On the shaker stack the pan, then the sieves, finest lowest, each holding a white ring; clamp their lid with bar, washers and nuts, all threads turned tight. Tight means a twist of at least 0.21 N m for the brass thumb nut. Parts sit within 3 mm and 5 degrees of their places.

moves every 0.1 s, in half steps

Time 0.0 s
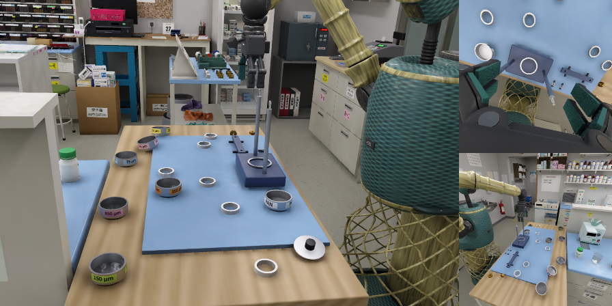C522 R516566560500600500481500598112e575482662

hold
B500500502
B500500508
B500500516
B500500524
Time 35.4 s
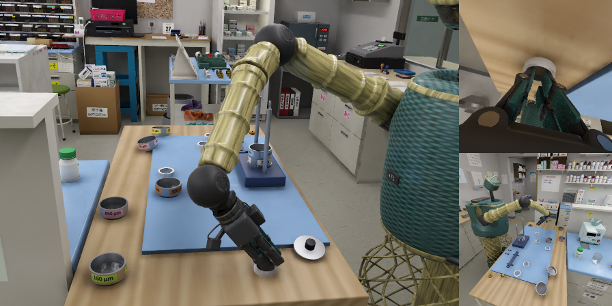C522 R525638437561579508487500599016e529533530

hold
R500498500
R500484504e499496508
R500466511e502486518
R494452532
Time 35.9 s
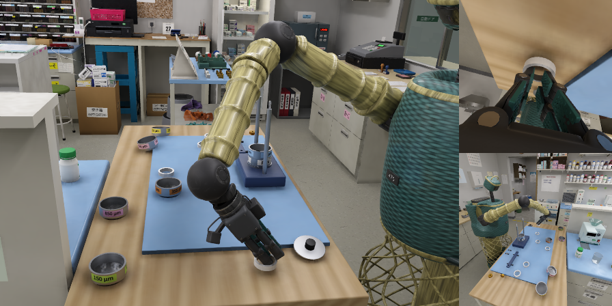C522 R525633439561579508487500599016e530531532

R490448554
R488454579
R486462595e501462582
R482470604e501470588
R481478606e504474587
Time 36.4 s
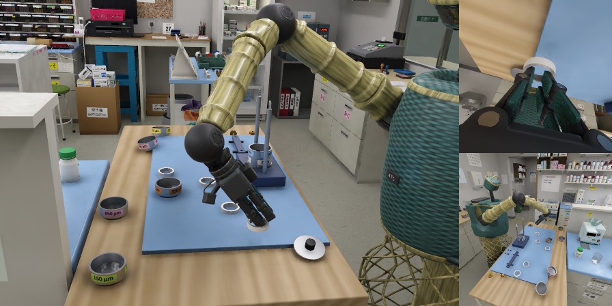C522 R521623462560579507487501599016e531521551

R481482606e506476586
R481480606e509478585
R481480606e511480585
R481482606e514484582
R481480606e517484581
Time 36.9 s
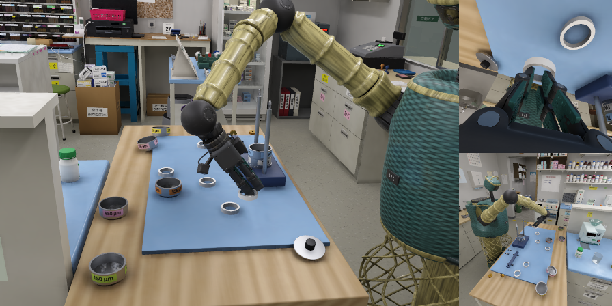C522 R516618490561579507487501599016e534515575

R483482607e518488582
R481480606e521488581
R481482606e522492577
R480480606e524494577
R481482606e527496576
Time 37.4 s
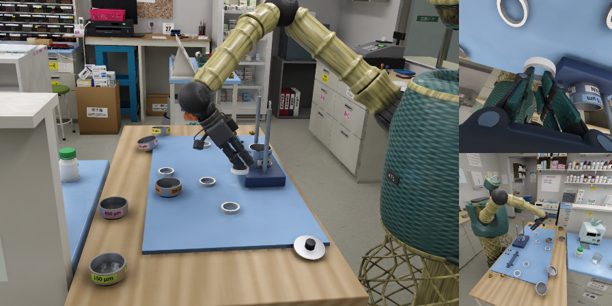C522 R511613519561579507487501599016e540512598

R481480608e529498575
R481480606e529500571
R485482603e532500570
R490482601e532502568
R498486591e533502561
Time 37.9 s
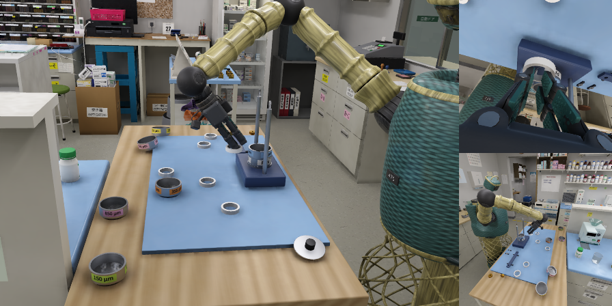C522 R507608547561579507487501599016e549512618

R507488573e530500550
R521492546e526496538
R536494524e525492529
R557498513e530490528
R573500510e537490533
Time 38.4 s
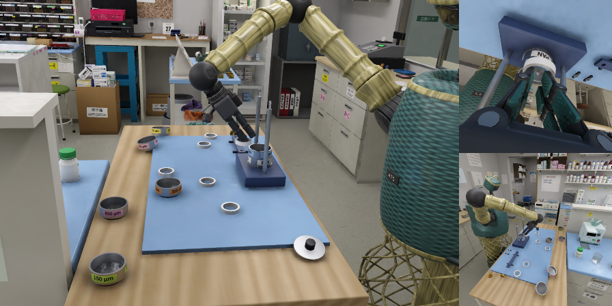C522 R517607556561579508487500599016e557510630

R576504509e536492535
R567508508e529496530
R545520504e514502520
R523530502e497508507
R508532501e489512500
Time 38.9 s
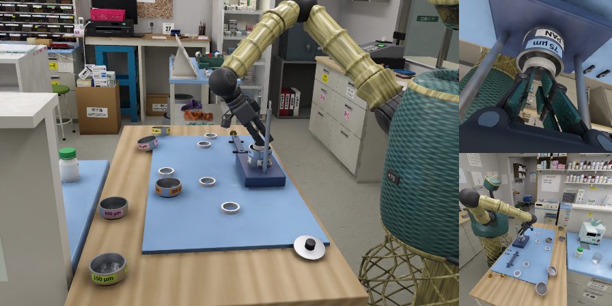C522 R530611558561579508487500599016e563510636

R503530499e488512498
R501518498e491508496
Re496502499
hold
R500498500
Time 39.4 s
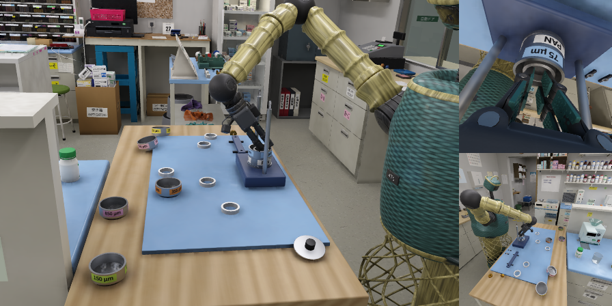C522 R530615558561579508487500599016e561511636

hold
R497504497
R495508496
R497508497
hold
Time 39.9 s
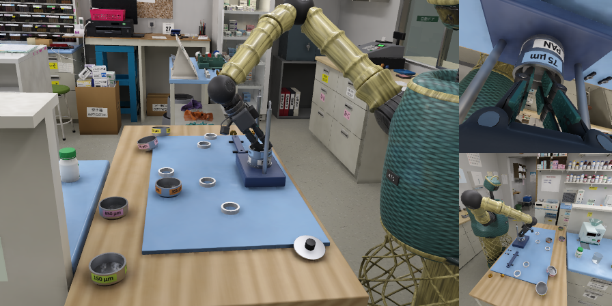C522 R529616558561579508487500599016e560512635

hold
R501500498502500501492
hold
hold
hold
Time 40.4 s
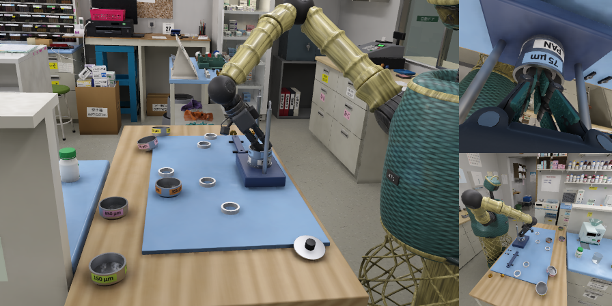C522 R529616558561579508487500599008e560511635

R500496500
R500482500
R499466497
R493460497e510492502
R478462496
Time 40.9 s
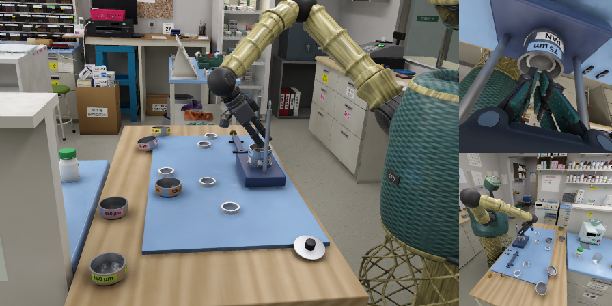C522 R528609557560579508487500599008e562510635

R453476489
R432488477500500500540
R424500452499500502540e449508442
R425504431498500506540e445508430
R434510415499500508540e449504421
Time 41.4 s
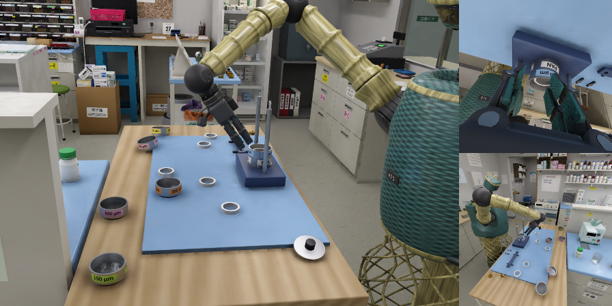C522 R510608546559581508487500599057e553510623

R441510407500500513540e454502419
R445512402499500515536e457504420
R444512404497500514500e462504419
R444514404496500516500e466506421
R444512404498500516500e468508422
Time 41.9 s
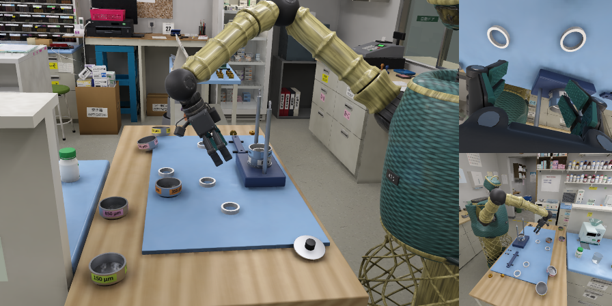C522 R494611521549587507486500599096e541511600

R445512402498500516500e470510420
R444512404497500518500e475512420
R444514404496500518500
R444512404496502518500
R442512404497502518500
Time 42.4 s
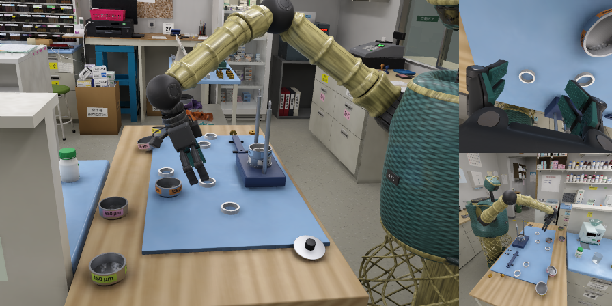C522 R479614495536593505487500599096e534515578

R442512405497500518500e482522418
R443512406497500518500e481528420
R443512406497500518500
R442512404497500518500
R442512404496500518500
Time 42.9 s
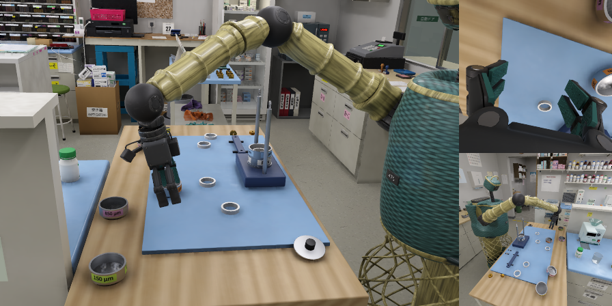C522 R464617469521598504486499599096e529523554

R442514405496500518500
R443514408498500516500e492550414
R443512406498500516500e493558410
R442514404498502516500e497566405
R442516405498500516500
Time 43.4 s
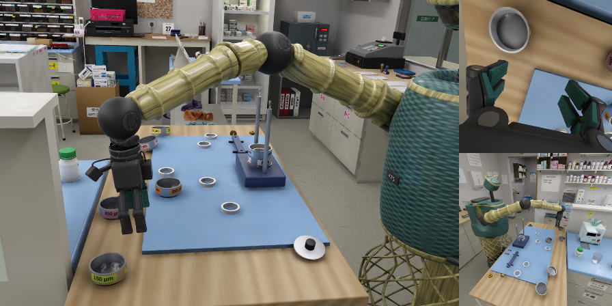C522 R448621444509600502487499599096e527538529

R444522411496500516500
R452528422497500514500
R463534439498500510500
R476532461499500508500
R488528481
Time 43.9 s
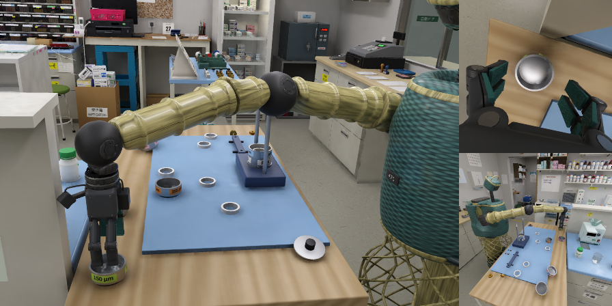C522 R438628428501600500486500599096e529561507

R493516495
hold
hold
hold
hold
hold
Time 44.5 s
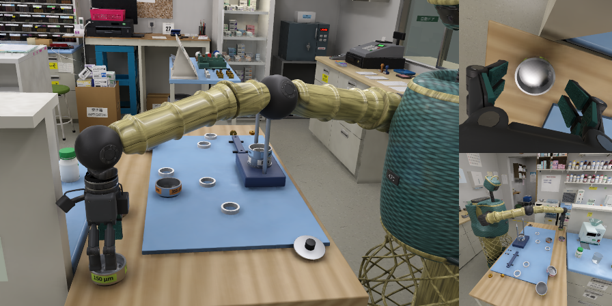C522 R438630428500600500486500599096e529563505

hold
hold
R499498502
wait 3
R501510498500500500496
R501522498
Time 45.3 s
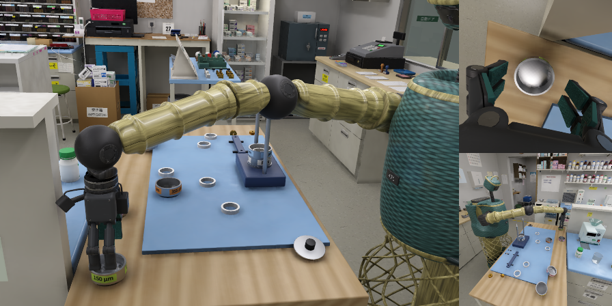C522 R438630428500600500486500599096e529563505

R501532496
R501532498
R501526498
R500516500
R500508500
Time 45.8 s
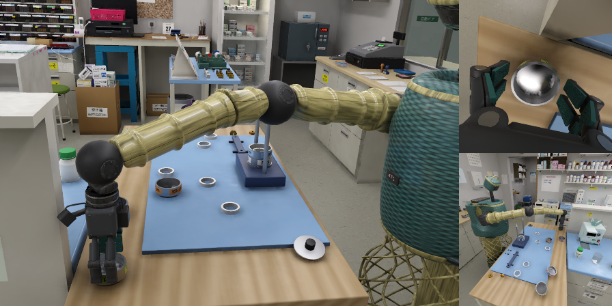C522 R438638427500600500486500599092e529566505

hold
hold
R500498500500502500475
hold
R500500500500500500500
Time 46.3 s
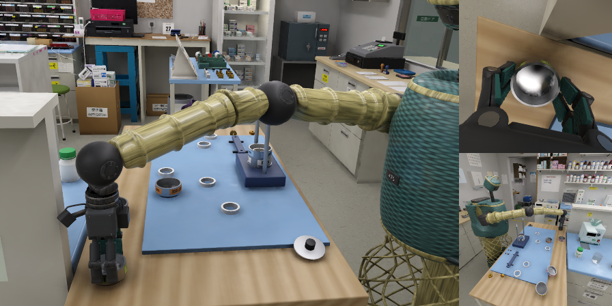C522 R438638427500600500487500599075e529567505

hold
R502498501
R503484503
R505466510
R515452527
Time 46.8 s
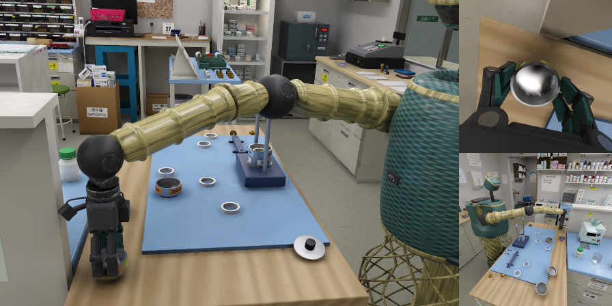C522 R438634429500600500487500599075e529563507

R527448547e492402574
R539450568e493386598
R548460582
R554470589
R555478591
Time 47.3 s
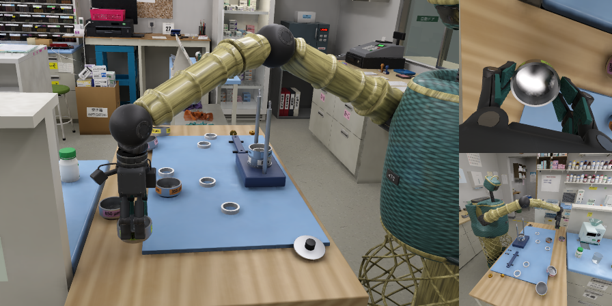C522 R450623449499600500487500599075e529533531

R553482592
R550482594e518432594
R552482594e521440593
R553482592e526442589
R553482592e530446586
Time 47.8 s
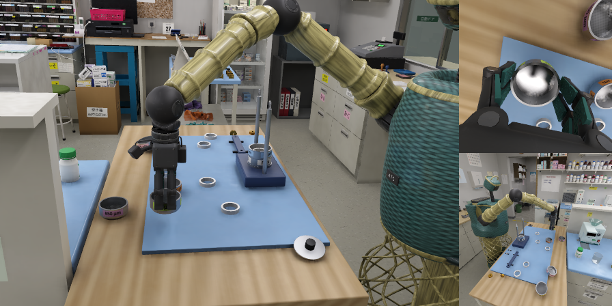C522 R464619474499600500487500599075e535514556

R551482592e532450585
R551482592e535454584
R551482592e537458584
R553482592
R553484592
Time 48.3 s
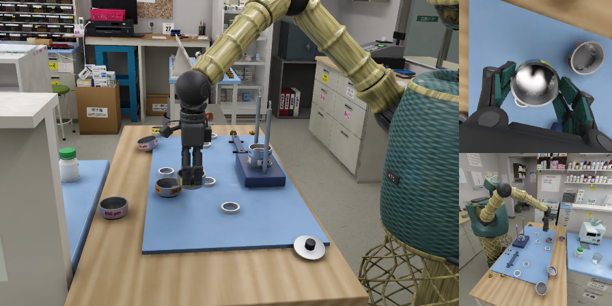C522 R478615498499600500487500599075e545501579

R552484594
R550482594e547474586
R550482594e548478589
R550482594e551480585
R551482592e554482584
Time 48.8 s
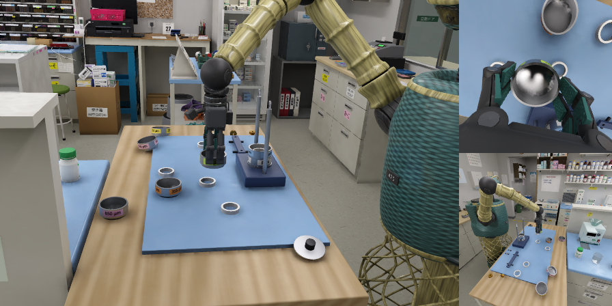C522 R492610523499600499487501599075e558494602

R553484592e558486584
R553484592e563490583
R554484591e565494582
R559484586e568496581
R562486579e570498575
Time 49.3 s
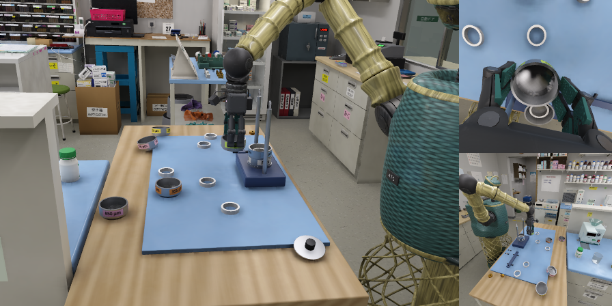C522 R507606547499600499487501599075e576492625

R562488564e564498563
R557492547e555498548
R545494528e540498530
R531498514e526498516
R516498504e511498506
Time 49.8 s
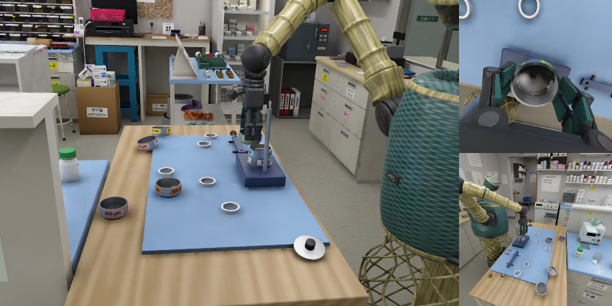C522 R519604556500600500487500599075e589491637

hold
R500500500
hold
R504500500
R521502501500500504500
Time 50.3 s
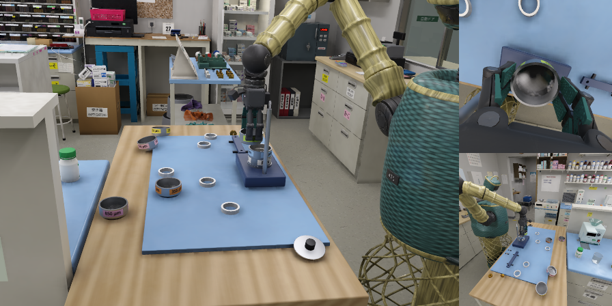C522 R520605556500600500487500599075e589491637

R537504505499498508500
R540510507498498510500
R532520506499500508500e524498511
R516522502e507500505
R504516500
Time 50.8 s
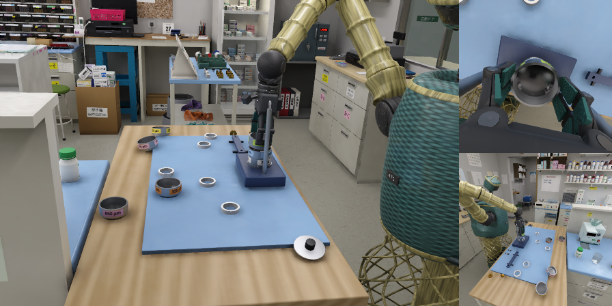C522 R527609558493600499487500599075e596490640

R503508499500500500500
R506504500
R506502500
R504502500
R501506498501500496500
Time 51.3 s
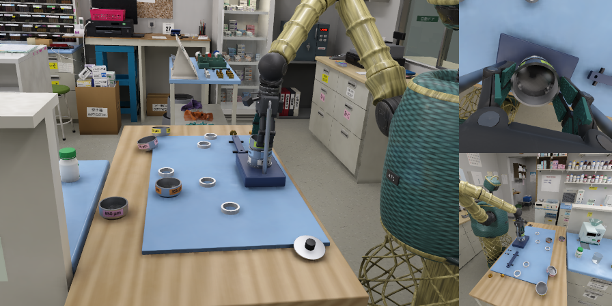C522 R528610558493600499487500599075e595490639

R498506499501500492500
R496506499502500490500
R496504499501500492500
R496502499
hold
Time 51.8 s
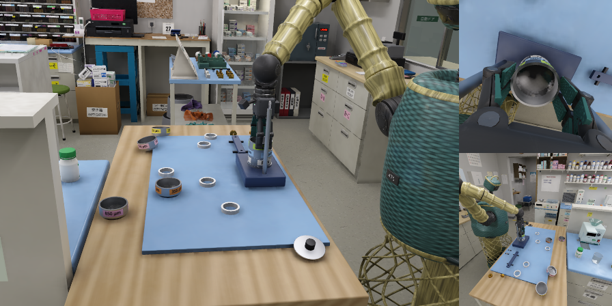C522 R528612558500600500486500599075e591491638

hold
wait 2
R501502498500500500510
R501502498500500500509
hold
hold
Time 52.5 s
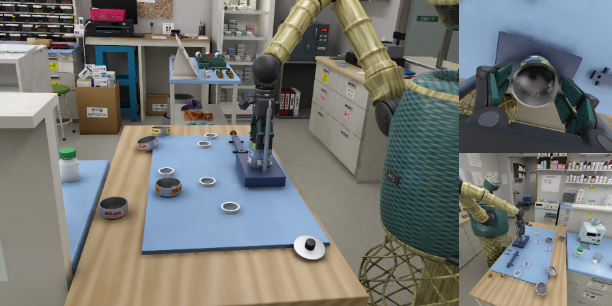C522 R528612557500600500486500599084e591491638

R500490500
R498476499
R488470498e505500504
R468476494e488504498
R443486493e470506484
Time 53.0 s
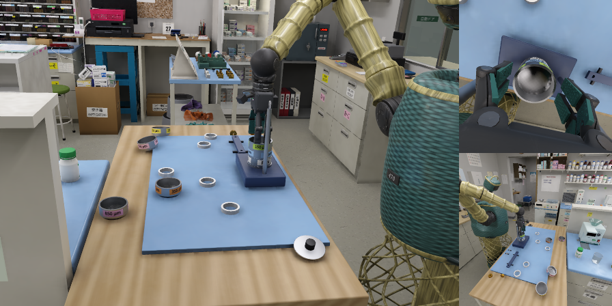C522 R524607557500600500486500599084e591491639

R423494490e452508474
R410502490501500496462e433516468
R403512491502500488500e416526462
R400518494502500477500e402538455
R399522496504500472500e396546448
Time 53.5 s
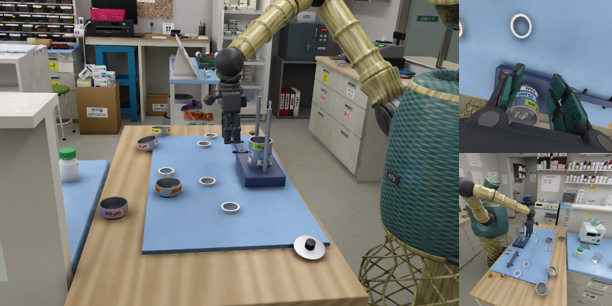C522 R500608555510600501486500599046e572497629

R401524495505500470500e392552440
R404526494504500467500e395558433
R403524496504500465500e395566426
R403524496504500465500e397574421
R405528496506500468500e402582418
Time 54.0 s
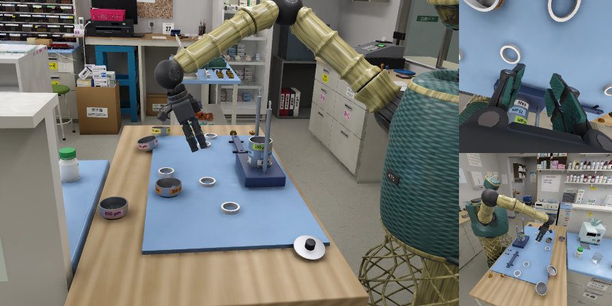C522 R474614554541591505487500599046e543514611

R410532496505500470500e406592415
R418534497504500472500e421592419
R434538499504500478500e434586430
R456538498505500487500e456568452
R478530500
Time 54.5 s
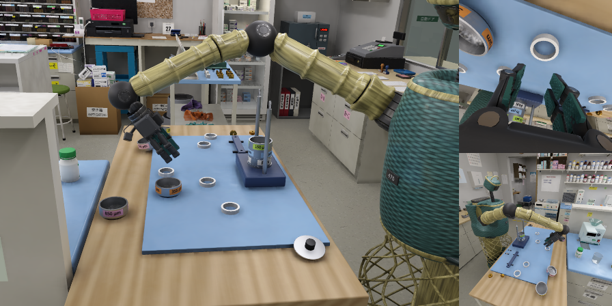C522 R454624553561579508487500599046e524537592

R492520499
hold
hold
R502500501500500500500
hold
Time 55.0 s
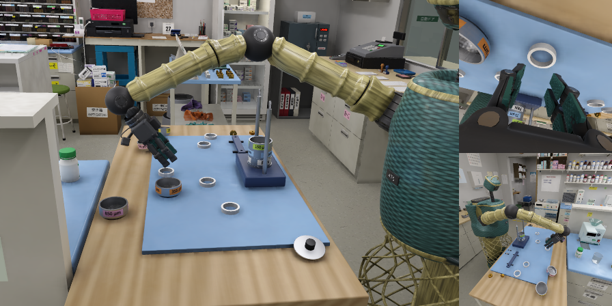C522 R453627553561579508487500599046e522539591

R500504500500500500462
R500510500
R502518501
R502524501
R503524499
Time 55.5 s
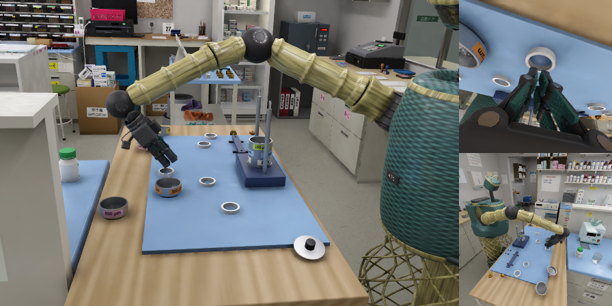C522 R453630554561579508487500599007e522541591

R501522498
R501518498
R500514500
R500508500
hold
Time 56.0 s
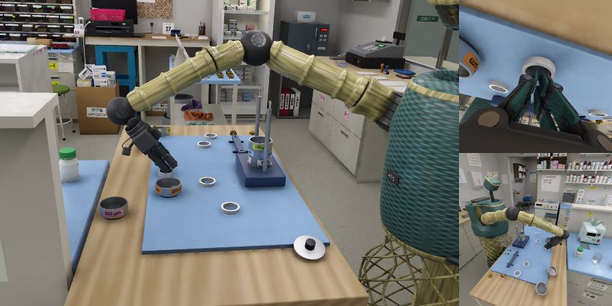C522 R453635554561579508487500599007e521543590

R503500499500500500511
hold
hold
hold
R500490500
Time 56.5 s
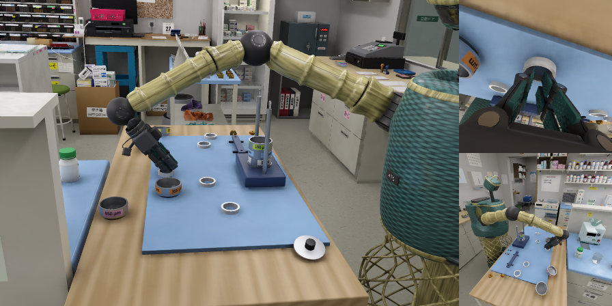C522 R453635553561579508487500599016e521543590

R504474500
R517458500
R536444501e525452529
R558440500e538440542
R577440501e547430550
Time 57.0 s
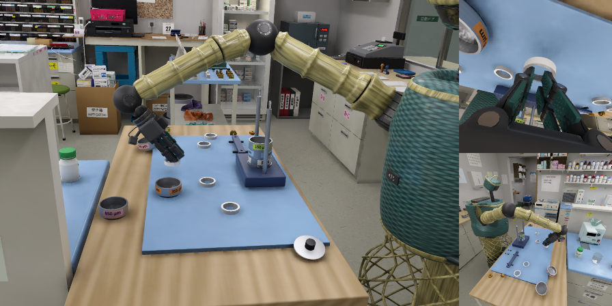C522 R460624554561579508487500599016e527533596

R588446503e553430552
R593452503e557434553
R597458502e558440552
R597458502e558444550
R597458502e559448548
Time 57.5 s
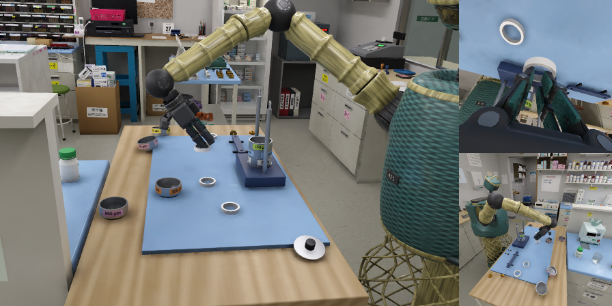C522 R485612555560579509487500599016e542515610

R599460503e561452548
R599460503e562456547
R599462505e562460545
R599468505e562466545
R600476508e560472544
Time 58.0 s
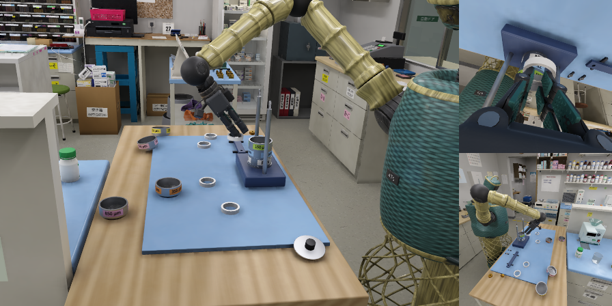C522 R512602556560579508487500599016e559504622

R591488508e551480541
R576500507
R554514505
R531526503
R513532500
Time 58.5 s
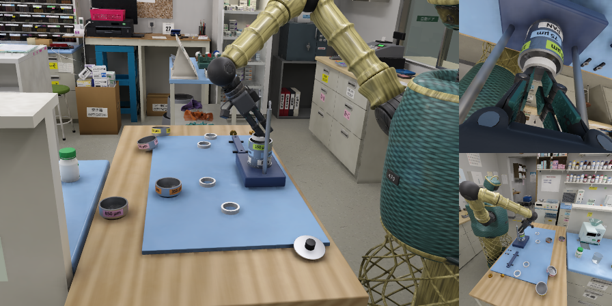C522 R529603558561579508487500599016e567500630

R502532501
R500522500
R500510500
hold
hold
hold
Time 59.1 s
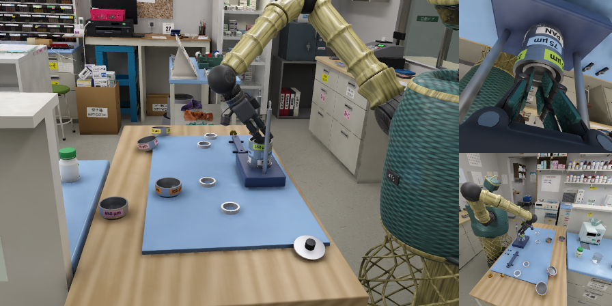C522 R529608558561579508487500599016e565502629

hold
R501498498
R501500496
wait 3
R503504499e498506506
R503508499
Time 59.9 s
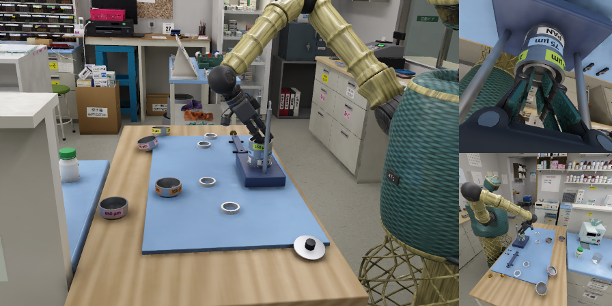C522 R530609558561579508487500599016e565502629

R500508500
hold
R501500498
R501500498500500500491
hold
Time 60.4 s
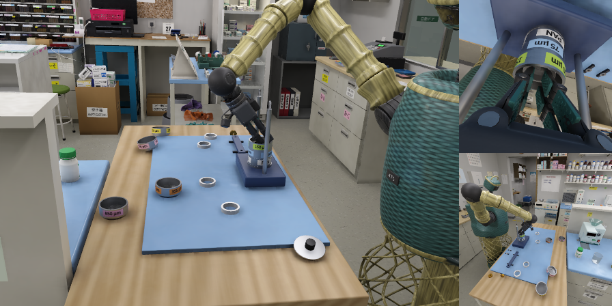C522 R530610558561579508487500599016e564503629

hold
hold
R501496498
R500482500
R500466500
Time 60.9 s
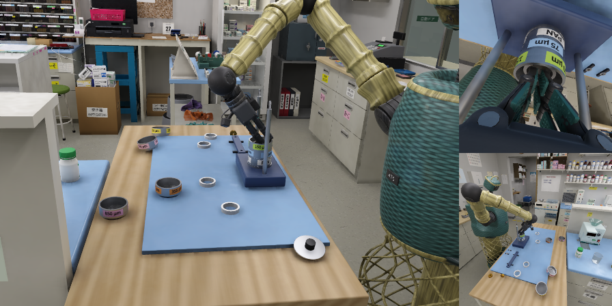C522 R530608558561579508487500599006e565502629

R494460498
R482464497
R456476496e487504489
R435488501500500500540e472514483
R420498519499500502540e469520491
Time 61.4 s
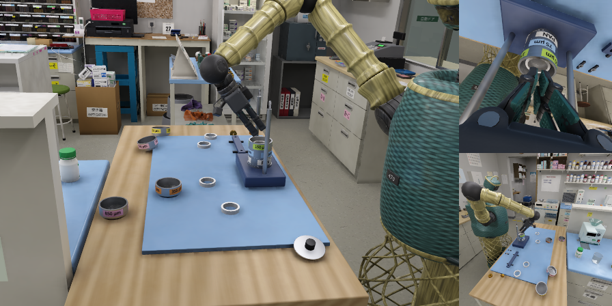C522 R521601557561579508487500599007e564502627

R418506542498500506540
R423512563496500509540
R431516577496500511540
R433518582494502515535e505530544
R431518581494502517500e506534547
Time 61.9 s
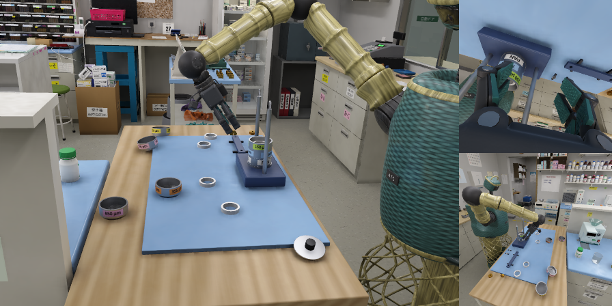C522 R501604574554584504488503599094e562508633

R431518581494502517500e505532543
R431518581494500517500e504530540
R434516580494500517500e505530538
R433516582494502517500e504532536
R431518581493502519500e503534533
